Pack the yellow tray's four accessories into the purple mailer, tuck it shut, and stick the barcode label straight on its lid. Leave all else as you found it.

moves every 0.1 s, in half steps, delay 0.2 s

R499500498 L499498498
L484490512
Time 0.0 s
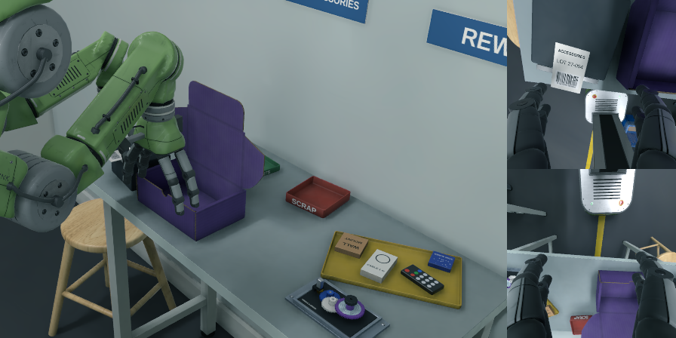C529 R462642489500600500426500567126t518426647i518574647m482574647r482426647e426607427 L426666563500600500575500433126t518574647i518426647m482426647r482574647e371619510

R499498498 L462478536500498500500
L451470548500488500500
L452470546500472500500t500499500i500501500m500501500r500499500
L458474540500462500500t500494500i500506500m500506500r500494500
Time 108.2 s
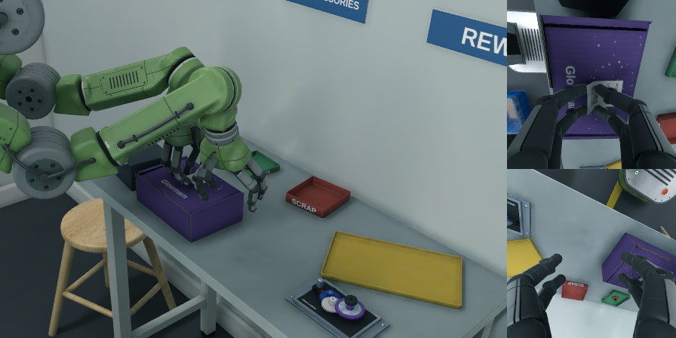C529 R496653504514596522409504541086t518449646i518551647m482551646r482449647e417618467 L469666545504600503575495566013t518514646i518485646m482487646r482513646e391617541

L500504503496500504500t500508500i500490500m500491500r500509500
L503510506491500508500i500490500
L503512506491500508500i500491500
L501512504493500507500r500502501
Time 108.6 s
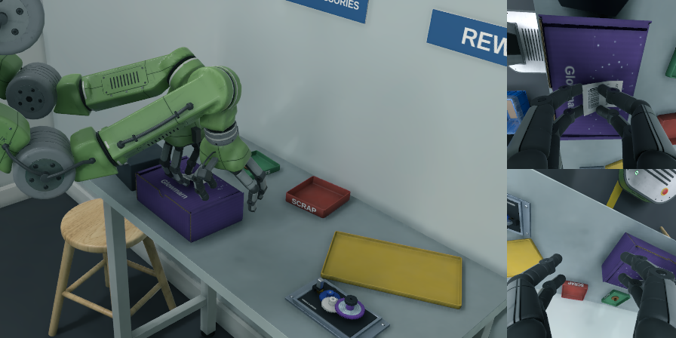C529 R495653504515596522409504541086t518449646i518551647m482551646r482449647e417618467 L470667545502600501575498566024t518519647i518479646m482481646r482519646e393616542

Li500497501
L496506499t500506501i500495501m500496501r500506502
L493506496t500513501i500489500m500491500r500513501
L487506493t500515501i500489500m500492500r500515501
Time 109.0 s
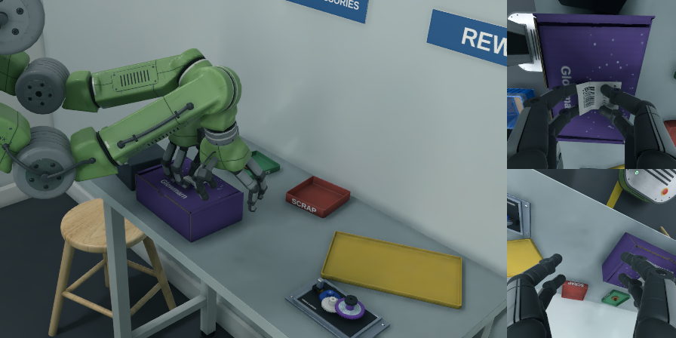C529 R495653504515596522409504541086t518449646i518551647m482551646r482449647e417618467 L471668546498600497575503566031t518520646i518473646m482478646r482520646e395615543

L486506491t500514501i500493500r500515501
L489506494t500510501i500502500r500512501
L492506497t500507501i500505500
Lt500499500i500503499m500504499r500498500
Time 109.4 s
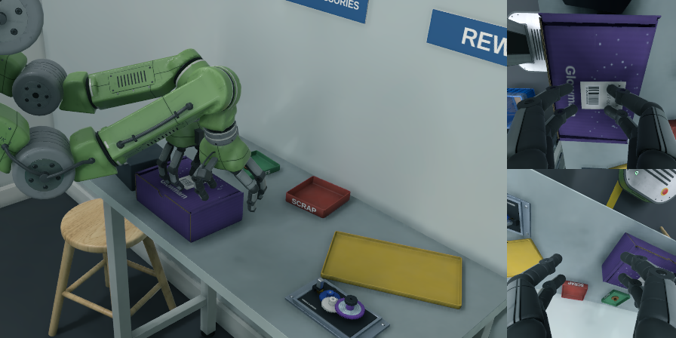C529 R495653504515596522409504541086t518449646i518551647m482551646r482449647e417618467 L469668544498600498575503566052t518532646i518464646m482470646r482531646e394616542

Lt500495499i500504499m500506499r500492499
hold
L496496501t500496500r500493500
L501486504t500496500i500502500r500495500
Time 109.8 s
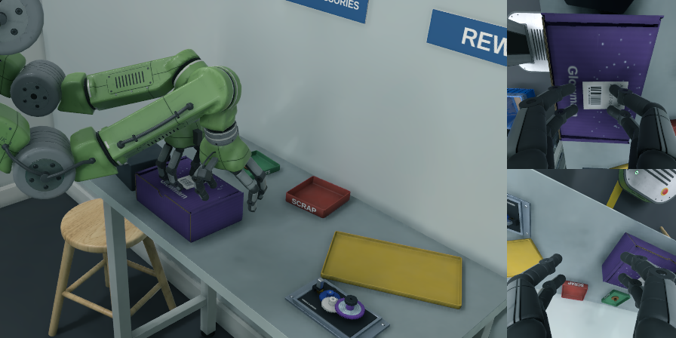C529 R496653504514596522409504541086t518449646i518551647m482551646r482449647e417618467 L469668545498600498575503566047t518532646i518469646m482473646r482531646e394616542

L513488513r500498500
L521496521t500502501i500499501m500494501r500505501
L514510517i500498501
L507514507501500499500t500503501
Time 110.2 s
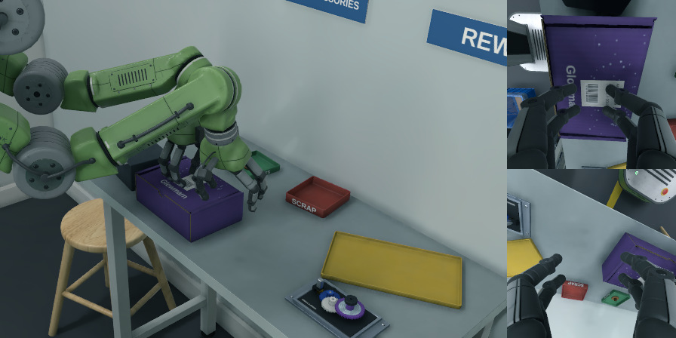C529 R495653504515596522409504541086t518449646i518551647m482551646r482449647e417618467 L471667546497600497575504566041t518527646i518471646m482475646r482526645e397614543

L497512500
L494510500503500497500r500503501
L494510500506500494500t500503501
L493508499509500492500t500503501r500503501
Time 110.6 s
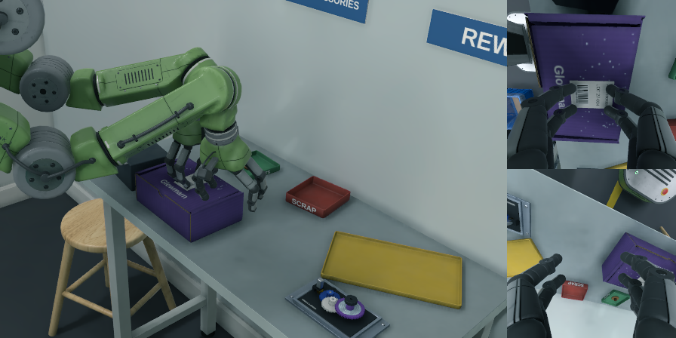C529 R495653504515596522409504541086t518449646i518551647m482551646r482449647e417618467 L473668548498600499575502566044t519529646i518469647m482469646r482529646e397614543

Lt500504501r500504501
L496504501503500497500r500504501
L500496503t500500499r500502501
L503488506
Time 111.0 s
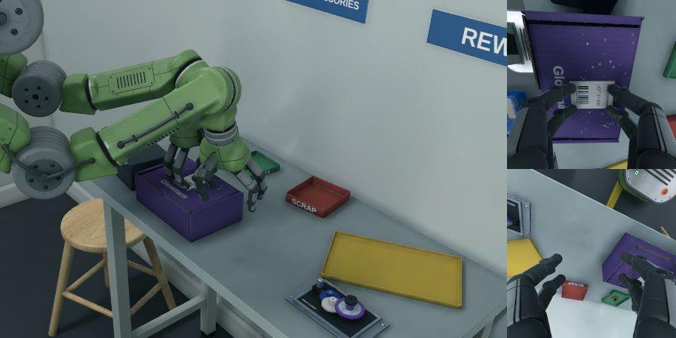C529 R495653504515596522409504541086t518449646i518551647m482551646r482449647e417618467 L472668548503600503575496566046t519532647i518470646m482470646r482531646e394616542

L510488513t500499500r500499500
L517494517
L513506513
L506512506
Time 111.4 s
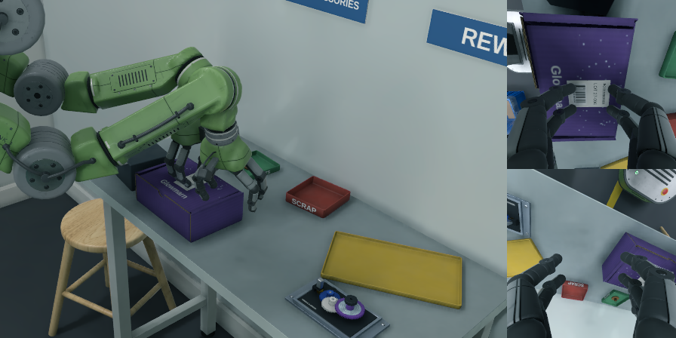C529 R496653504515596522409504541086t518449646i518551647m482551646r482449647e417618467 L474667550503600503575495566047t519531647i518469647m482469646r482532647e396615543

L497512503
L496508501
hold
hold
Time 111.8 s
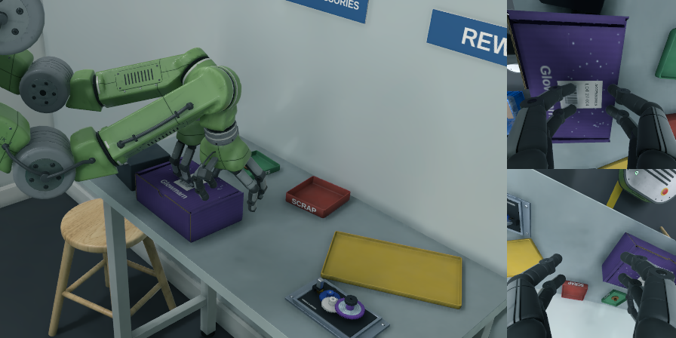C529 R495653504515596522409504541086t518449646i518551647m482551646r482449647e417618467 L476668551503600503575496566046t519531647i518469646m482469646r482532647e397614543

L496486501
L490466501
L472450503
L446450503
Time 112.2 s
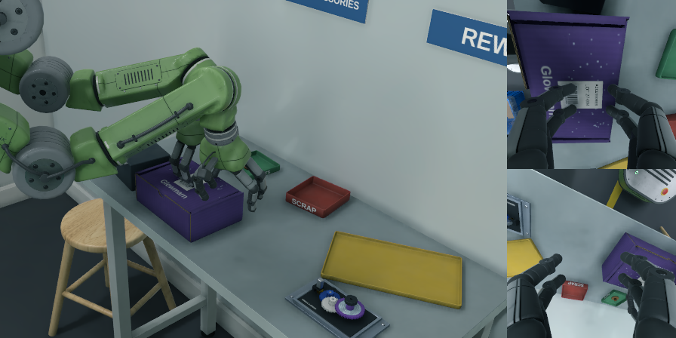C529 R496653505514596522409504541086t518449646i518551647m482551646r482449647e417618467 L475665551503600503575496566046t519531647i518469647m482469646r482532647e397614543

L428450504
L419450504
L415450505
Re501502501 L417452507e434480498
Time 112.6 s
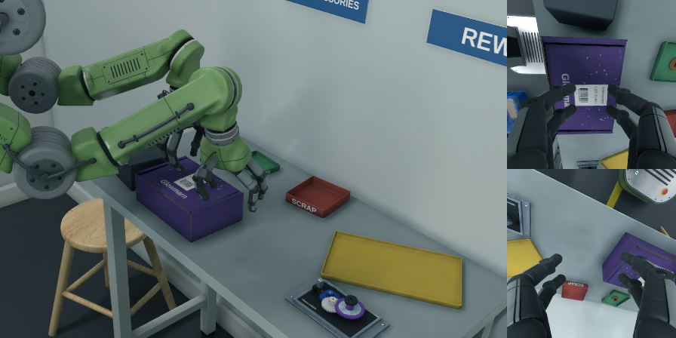C529 R495653504514596522409504541086t518449646i518551647m482551646r482449647e417618467 L465656551504600503575495566046t519531647i518469647m482469646r482532647e387615543

L418452505
L424454505
L449472503
L479488501
